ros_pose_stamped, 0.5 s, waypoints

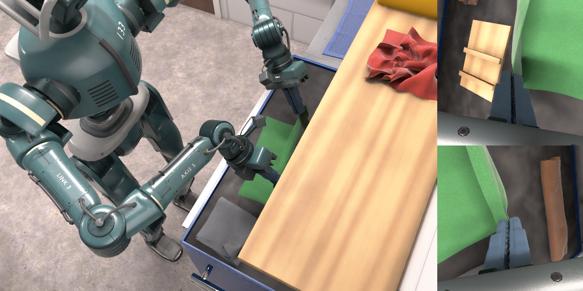R 545 -6 487, 60 15 -78, 79 0 61, 2. L 513 191 508, 56 -28 -78, -82 0 -58, 2. Base. Camera 736 -403 1417, -34 39 -86, 86 49 -12
right_pose: {position: {x: 0.5448, y: -0.0062, z: 0.4874}, orientation: {x: 0.649, y: 0.686, z: 0.276, w: 0.178}}
right_gripper: {position: 0.0023}
left_pose: {position: {x: 0.5128, y: 0.1912, z: 0.5078}, orientation: {x: -0.637, y: 0.697, z: -0.308, w: 0.117}}
left_gripper: {position: 0.0016}
base: {forward: 0.0000, left: 0.0000, turn_left: 0.000}

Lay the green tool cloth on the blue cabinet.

right_pose: {position: {x: 0.4972, y: -0.0059, z: 0.4608}, orientation: {x: 0.658, y: 0.690, z: 0.255, w: 0.160}}
right_gripper: {position: 0.0000}
left_pose: {position: {x: 0.4542, y: 0.1897, z: 0.4716}, orientation: {x: -0.643, y: 0.700, z: -0.294, w: 0.101}}
left_gripper: {position: 0.0000}
base: {forward: -0.0001, left: 0.0000, turn_left: 0.000}
